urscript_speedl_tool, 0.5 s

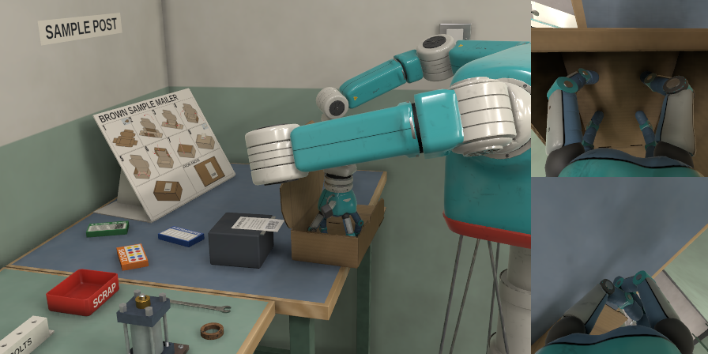R 186 498 1585, 12 97 23, 95 -5 -30, 0, tips 0 25 80, -12 0 94, 0 -1 108, -100 0 105. L 132 538 1216, -5 100 2, -91 -3 -41, 76, tips 0 45 123, 44 0 123, 0 -45 123, -45 0 123. Base. Camera 554, -1 30 95, 100 4 0

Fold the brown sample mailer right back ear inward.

speedl(in_tool([-0.091, -0.089, -0.026, -0.04, 0.07, -0.17]), a=5) # right
rq_move(255) # right
set_thumb([0.000, 0.000, 0.000]) # right
set_index([0.000, 0.000, 0.000]) # right
set_middle([0.000, 0.000, 0.000]) # right
set_ring([0.000, 0.000, 0.000]) # right
speedl(in_tool([0.003, 0.003, 0.022, -0.02, -0.01, 0.00]), a=5) # left
rq_move(102) # left
set_thumb([0.000, 0.000, 0.000]) # left
set_index([0.000, 0.000, 0.000]) # left
set_middle([0.000, 0.000, 0.000]) # left
set_ring([0.000, 0.000, 0.000]) # left
set_base([0.000, 0.000, 0.000])
